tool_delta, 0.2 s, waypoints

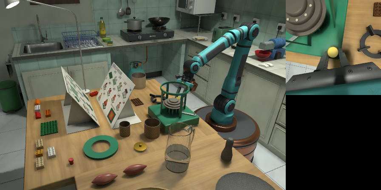R 248 725 1329, -34 88 -32, -69 0 72, 31. Base. Camera 811, 0 47 88, 100 -1 0

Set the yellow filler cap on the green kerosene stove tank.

R499500500500500500512
